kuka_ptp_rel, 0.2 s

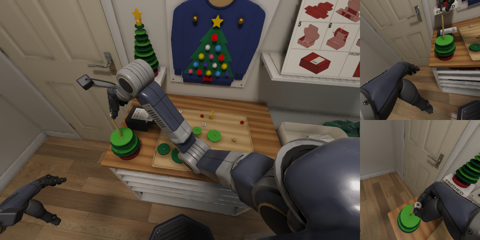R joints -15 49 -15 94 14 -98 40, 526 61 269, -4 39 -92, 100 9 0, 8, tips 15 31 124, 16 62 125, 6 45 64, -10 42 57, -22 42 52. L joints -63 -45 90 134 61 -81 14, 332 271 167, 0 -26 -97, -100 0 0, 96, tips 15 12 123, 21 -106 124, 4 -106 125, -13 -107 122, -28 -104 102. Torso joints 619. Base. Head -22 50. Camera 104 -28 656, 59 -24 -77, -37 -93 0

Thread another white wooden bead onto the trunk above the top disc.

R: PTP_REL {A1 -0.69, A2 -0.23, A3 -0.55, A4 -0.79, A5 -0.83, A6 1.20, A7 0.44}
R: GRIP(0.0)
L: PTP_REL {A1 -0.03, A2 0.01, A3 -0.02, A4 0.13, A5 -0.08, A6 -0.05, A7 0.12}
